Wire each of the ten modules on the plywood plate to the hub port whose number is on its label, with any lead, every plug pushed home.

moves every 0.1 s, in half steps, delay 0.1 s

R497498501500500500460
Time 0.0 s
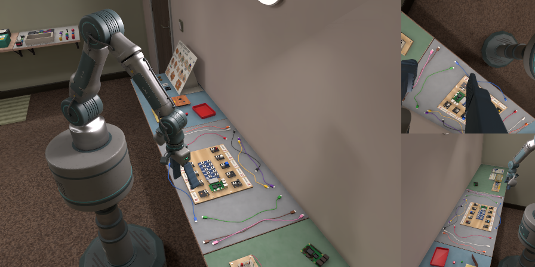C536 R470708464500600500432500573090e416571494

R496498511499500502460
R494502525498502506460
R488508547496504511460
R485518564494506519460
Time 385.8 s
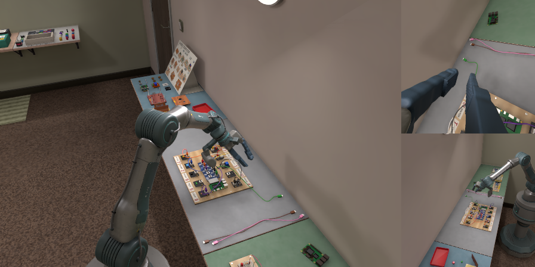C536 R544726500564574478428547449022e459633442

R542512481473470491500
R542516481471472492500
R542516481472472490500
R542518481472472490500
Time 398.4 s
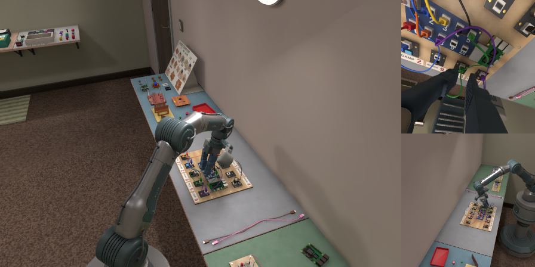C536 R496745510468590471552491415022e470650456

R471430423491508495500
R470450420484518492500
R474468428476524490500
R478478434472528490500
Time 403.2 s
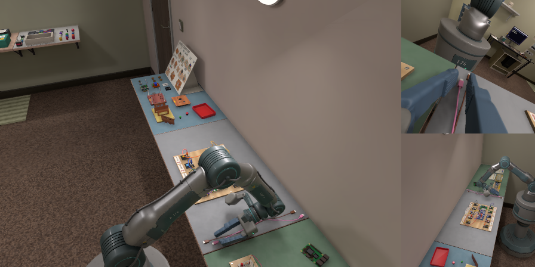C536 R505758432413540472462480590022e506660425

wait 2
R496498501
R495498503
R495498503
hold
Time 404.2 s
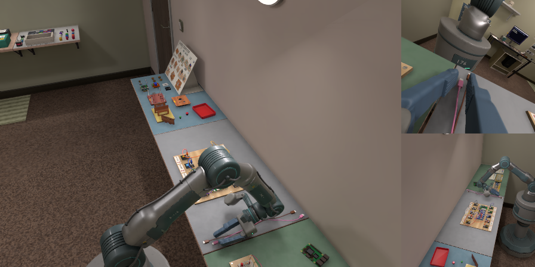C536 R504760432413540471461480590022e506660425

R492512493
R495510496
R496508499
R496504501
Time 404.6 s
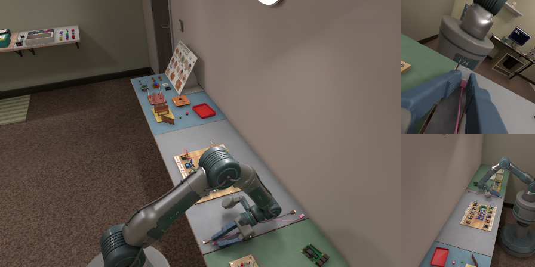C536 R502763430413540469459480589015e507661426

hold
R496504501503500499492
hold
R497504501
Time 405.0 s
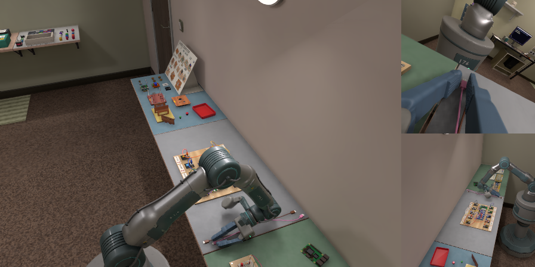C536 R502763430414540469459481589010e507661426

hold
R497500501
R497500501500500500497
R497496501
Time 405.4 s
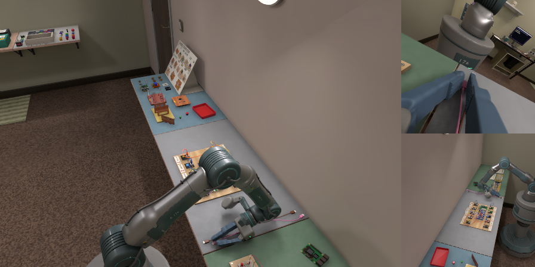C536 R502763430414540469459480589009e507661426

R497492501
R499480502
R505468504
R509468505
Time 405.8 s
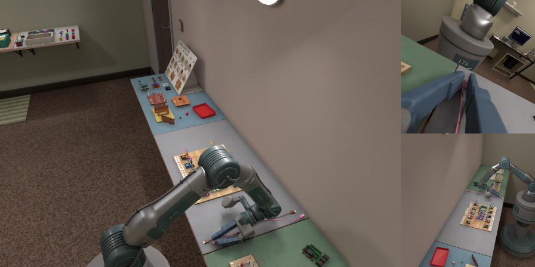C536 R503761431414540469459480589009e506661426

hold
R500494500
hold
hold
R499484502499504496500
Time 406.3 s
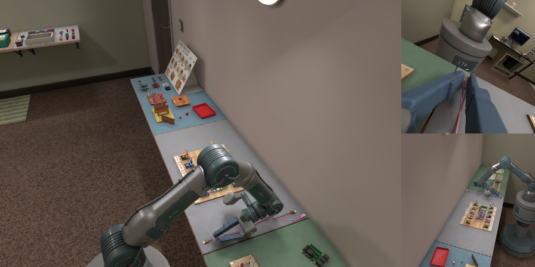C536 R504758431414540469459480589009e505659425

R501470503499506489500
R504446501500510481500
R504426501499512477500
R506406502499516472500
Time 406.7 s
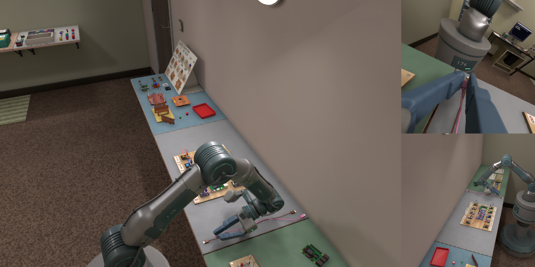C536 R504753432415546472461483591009e502653423

R508394503499518470500
R509388503498518470500
R511388504498518470500
R516390508498518470500
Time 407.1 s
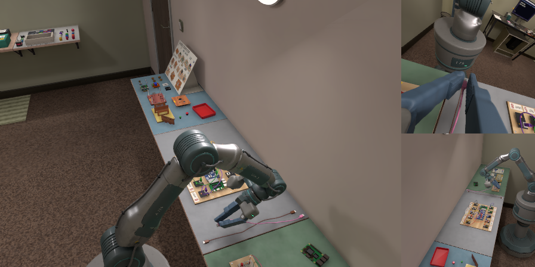C536 R506733432424562482470491595009e487635414

R521392511498518468500
R528396516498520468500
R533404520499520466500
R542412525499520466500
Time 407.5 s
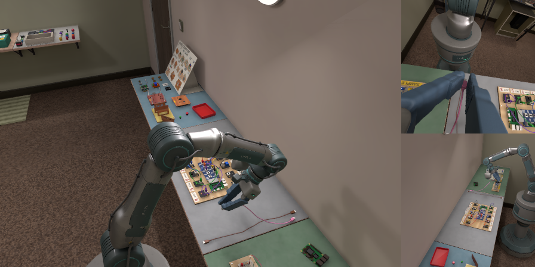C536 R511712434438577490481498598009e471624407

R549420529499520466500
R556428536497520465500
R560434541497520465500
R566440550499520466500
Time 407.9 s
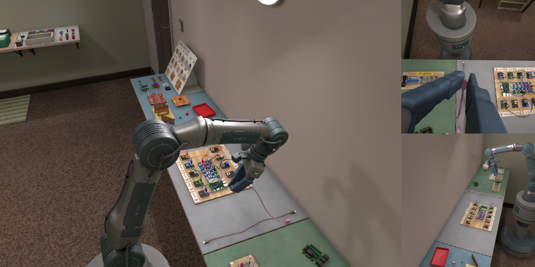C536 R521695440457590496495502600009e463621405

R571446553499520466500
R574454561499520464500
R576462568499520464500
R576468576499520464500
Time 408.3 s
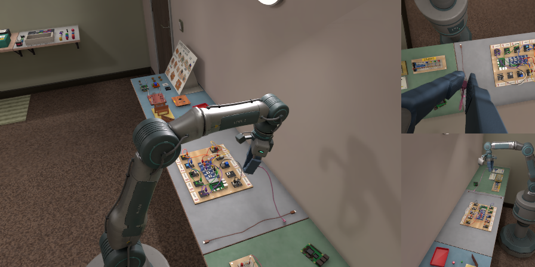C536 R535685450479598499510503599009e464621408

R574476580498520463500
R570482587498520463500
R565488589499520464500
R556494584499518466500
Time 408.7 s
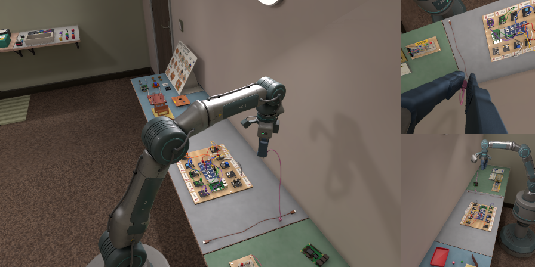C536 R550679466503600499524500597009e469625416

R545500574500516468500
R531502559500512475500
R518500542499510478500
R509500524499508485500
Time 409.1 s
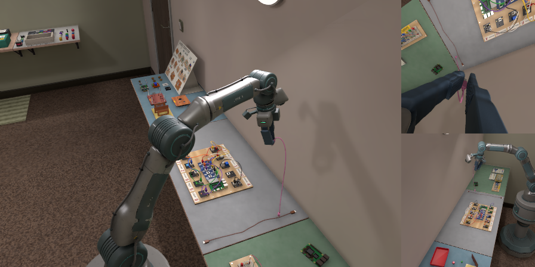C536 R560679481523597497535494594009e472630424

R502500513499504489500
R501500504
R497500501501500498500
R498498499
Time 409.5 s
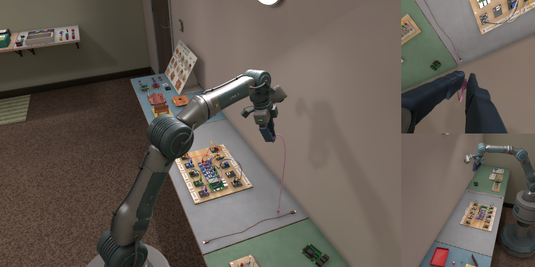C536 R561679485530595496538492592009e471630426

hold
hold
hold
R499498497
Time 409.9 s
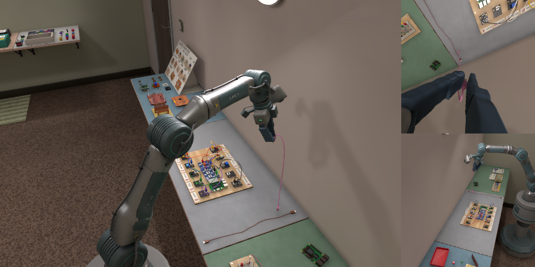C536 R561679485530595496538492592009e471630426

hold
R499498496
hold
hold
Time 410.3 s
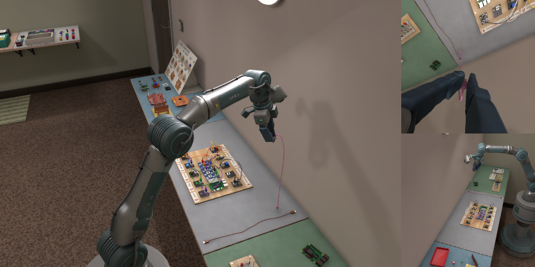C536 R561679485530595496538492592009e471630426

R496498499
hold
hold
hold
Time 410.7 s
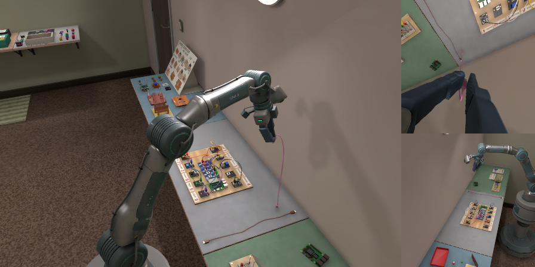C536 R561679485530595496538492592009e470630426

hold
hold
hold
hold
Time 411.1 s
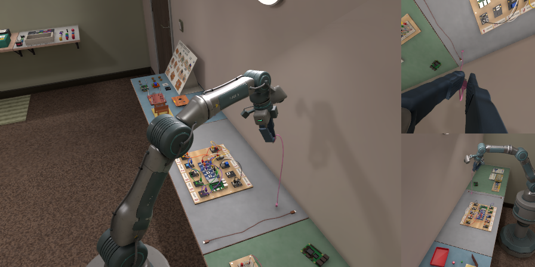C536 R561679485530595496538492592009e470630426

hold
hold
hold
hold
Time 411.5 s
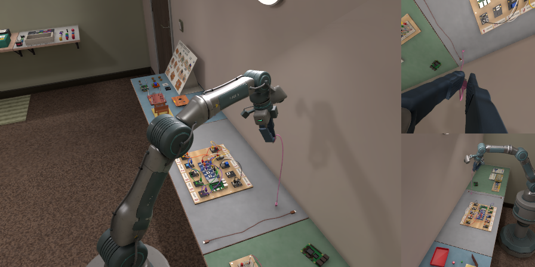C536 R561679485530595496538492592009e470630426

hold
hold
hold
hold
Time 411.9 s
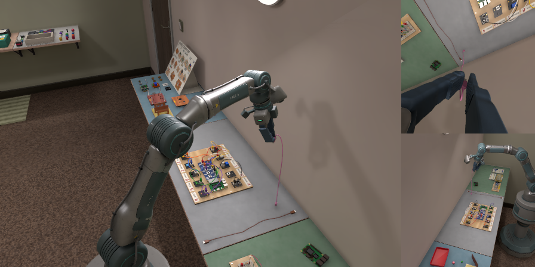C536 R561679485530595496538492592009e470630426

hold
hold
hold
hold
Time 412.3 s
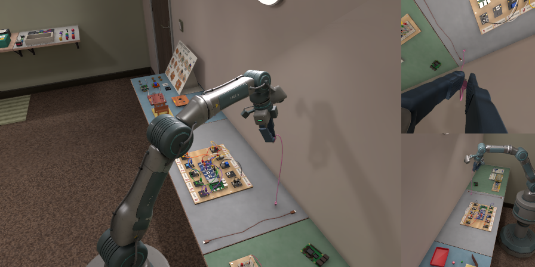C536 R561679485530595496538492592009e470630426

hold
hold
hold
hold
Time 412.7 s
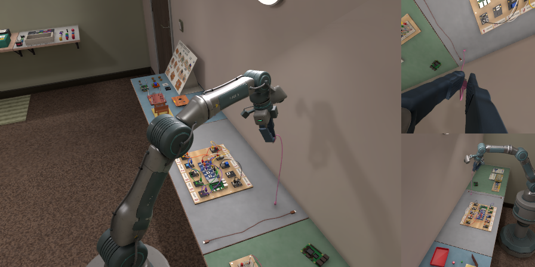C536 R561679485530595496538492592009e470630426

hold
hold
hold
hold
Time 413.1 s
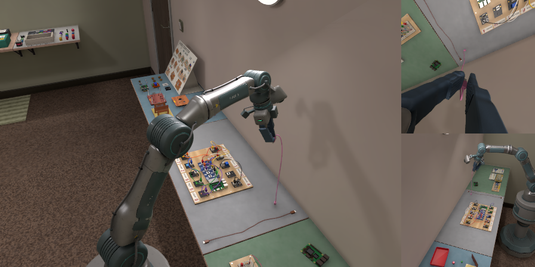C536 R561679485530595496538492592009e470630426

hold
R498510499
R498522499
R491534503
R480536508
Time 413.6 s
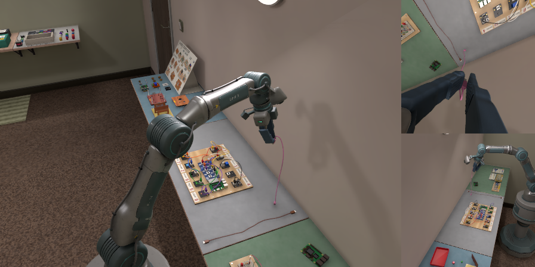C536 R561682485530595496538492592009e470630426

R459528522501496498500
R439518537501490498500
R418516550499482497500
R407524557499480497500
